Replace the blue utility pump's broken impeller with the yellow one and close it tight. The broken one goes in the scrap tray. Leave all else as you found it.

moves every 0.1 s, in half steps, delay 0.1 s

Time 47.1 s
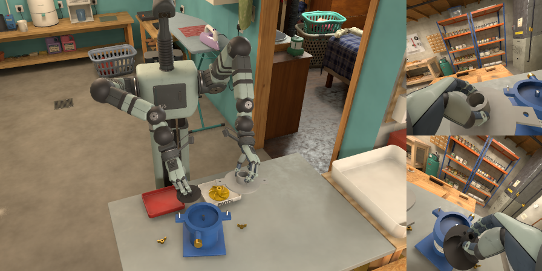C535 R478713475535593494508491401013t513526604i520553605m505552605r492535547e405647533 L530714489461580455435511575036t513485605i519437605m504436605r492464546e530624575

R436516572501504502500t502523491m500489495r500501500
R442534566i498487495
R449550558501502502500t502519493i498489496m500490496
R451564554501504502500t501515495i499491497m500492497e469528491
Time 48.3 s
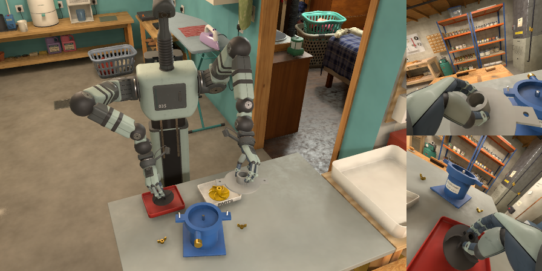C535 R452749505533594494502493400013t513526604i520552605m505552606r492536547e385659530 L530714489461580455435511575036t513485605i519437605m504436605r492464546e530624575

R499526503e496532493
R499516503e496518498
R499508503e503506498
hold
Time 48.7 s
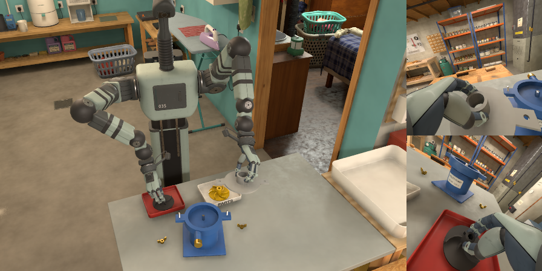C535 R452755505533594494502493400014t513526604i520552605m505552606r492536547e385666529 L530714489461580455435511575036t511485604i520437605m506436605r492464546e530624575

Rt501517494
Rt501516495
Rt502518493i498490496m500491496
Rt501510497i499495498m500495498 Lt506469490i498514497
R499498503t499500500i500500501m500500501
R499496503t500499500i500501500m500501500
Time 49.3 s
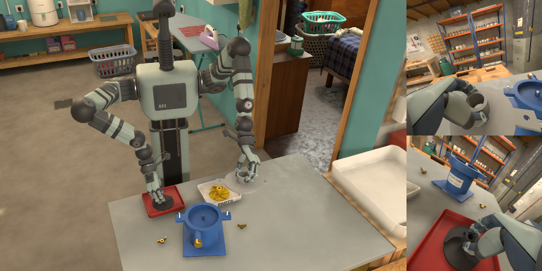C535 R452755505533594494502493400014t513525604i520553605m505552606r492536547e385665529 L530714489461580455435511575036t511485604i520437605m506436605r492464546e530624575

Rm500501500
Rt500499499i500501499m500501499
R499498503499500498500t500499500m500502500
R499494503t500495500i500505500m500506500
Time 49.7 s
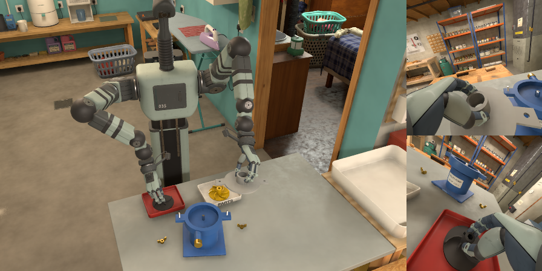C535 R452755505533594494502493400017t512524604i520554605m505553606r492536547e385665529 L530714489461580455435511575036t512485604i520437605m506436605r492464546e530624575

R499486503t500492500i500508500m500509500r500499504
R501468502t500491500i500509500m500510499r500498505
R501450502t500494500r500498506
R510444505r500499504
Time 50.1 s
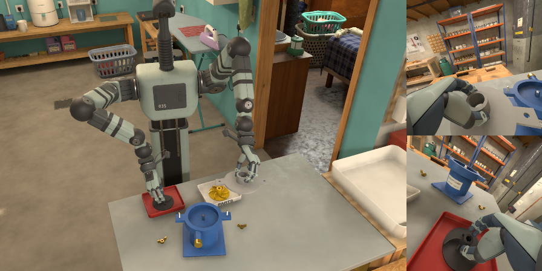C535 R452752505534594494503492400032t512517604i520561605m505561605r492535550e384663529 L530714489461580455435511575036t512485604i520437605m506436605r492464546e530624575

R531450512501498497500m500501500r500499503
R558466518500494493500r500500502
R583482524501492490500
R597492527501492490500r500500501e574510487
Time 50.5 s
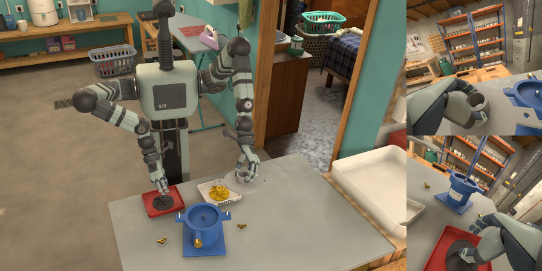C535 R459742507537593494504492400038t512514604i520564605m505565605r492534554e389656530 L530714489461580455435511575036t512485604i520437605m506436605r492464546e530624575

R600496530501490490500
R600494530500490488500
R600494530500490488500 L498496504
R599496528500490488500
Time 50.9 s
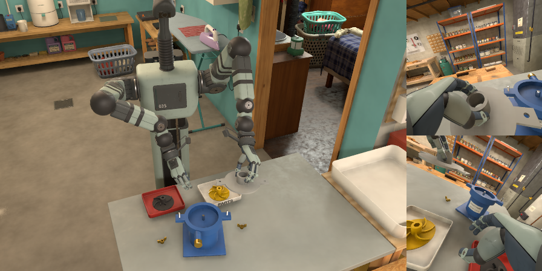C535 R481740512544590498511492401038t512514604i520564605m505565605r492534555e406657528 L530714489461580455435511575036t512485604i520437605m506436605r492464546e530624575

R598496529500490488500e566526504
R586502525500490488500e551530504 Lt505468489m499515495
R566512520500492488500e536532501
R541518513498494489500
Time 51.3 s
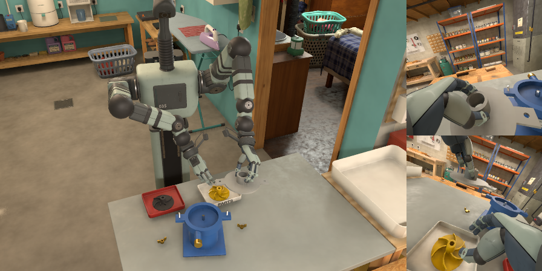C535 R503740517551586502518491402038t512514604i520564605m505565605r492534555e421662529 L530714489461580455435511575036t513485604i520437605m506436605r492464546e530625575

R514518508499494494500
R499514503500496496500
hold
hold
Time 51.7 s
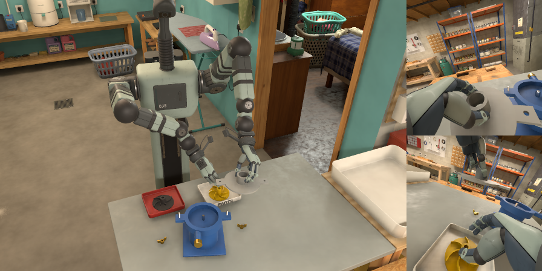C535 R509744518555583503521490403038t512514604i520564605m505565605r492534555e423667529 L530714489461580455435511575036t514485604i519437605m505436605r492464546e530624575

hold
hold
hold
hold
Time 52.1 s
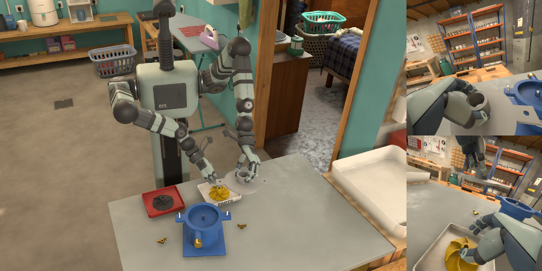C535 R509744518556583503521490403038t512514604i520564605m505565605r492534555e423667529 L530714489461580455435511575036t514485604i519437605m505436605r492464546e530624575

R498500501
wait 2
R498498504
Lt503469490
R498504501
R500518500
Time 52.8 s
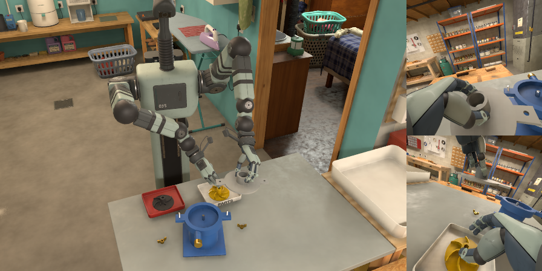C535 R509745518556583503521490403038t512514604i520564605m505565605r492534555e423667529 L530714489461580455435511575036t514485604i519437605m505436605r492464546e530624575

R500530500
R499538498
R497536499
R498526501
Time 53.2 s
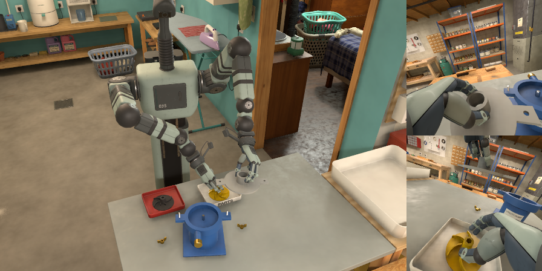C535 R509752518555583503521490403038t512514604i520564605m505565605r492534555e425671529 L530714489461580455435511575036t514485604i519437605m505436605r492464546e530624575

R499516503
hold
R497498502
hold
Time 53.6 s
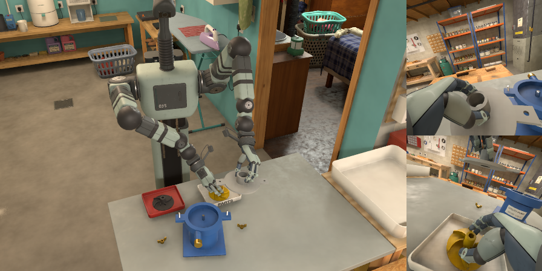C535 R509755518555583503521490403038t512514604i520564605m505565605r492534555e426674529 L530714489461580455435511575036t514485604i519437605m505436605r492464546e530624575

Lt502469489
Rt500503500i500497500m500497500
Rt500505500i500495500m500496500
Rm500496500
Rt500504500i500496500m500496500
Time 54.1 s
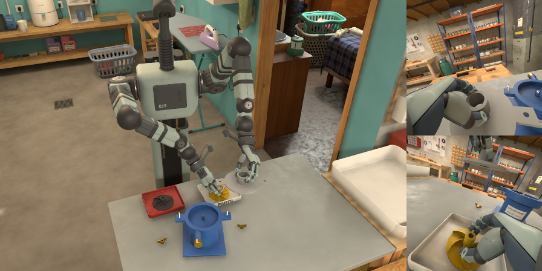C535 R509755518555583503521490403034t512516604i520562605m505562605r492534555e426674529 L530714489461580455435511575036t513485604i519437605m505436605r492464546e530624575

Rt500504500i500496500m500496500
Ri500496500m500496500
Rt500503500i500496500m500496500
Rt500504500i500496500m500496500
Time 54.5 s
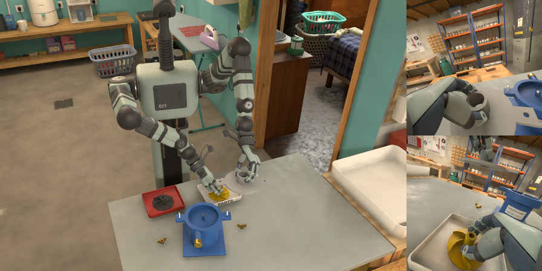C535 R509755518555583503521490403025t513520604i520557605m505558605r492534555e426674529 L530714489461580455435511575036t513485604i519437605m505436605r492464546e530624575

Ri500496500m500496500
Rt500504500i500496500m500496500
Rt500504500i500495500m500496500
Rt500499500i500495500m500495500
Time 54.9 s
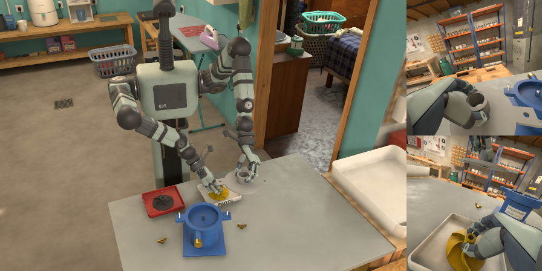C535 R509755518555583503521490403017t513523604i520552605m505554605r492534555e426674529 L530714489461580455435511575036t513485604i519437605m505436605r492464546e530624575

Ri500497500m501500500
Rt501510497i499497498m500497498r500500499
Rt502522493i498494497m500494497r500500497
Rt503528490i498490496m499490495
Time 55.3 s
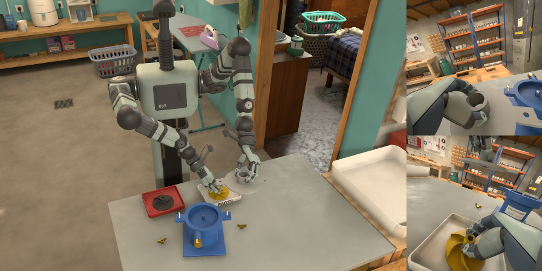C535 R509755518555583503521490403015t513523604i520549605m505552605r492534555e426673529 L530714489461580455435511575036t513485604i519437605m505436605r492464546e530624575

R498494501t502524491i498489496m499489495
R498486501t501516495i498492498m499491497r500500498
R497470502t501515495r500500498
R497452502r500500498
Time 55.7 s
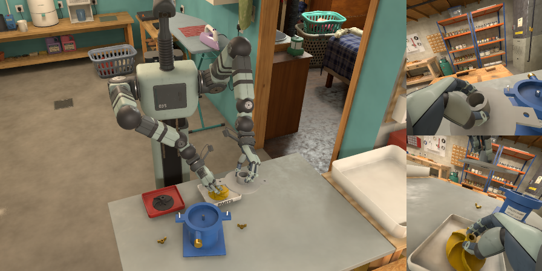C535 R509754517555583503521490403012t513527604i520549605m505552605r492534552e425673529 L530714489461580455435511575036t513485604i519437605m505436605r492464546e530624575

R495438496500502500500i499492497r500500498
R491430482500504500500
R488426465500506500500r500501498
R483420449500508500500
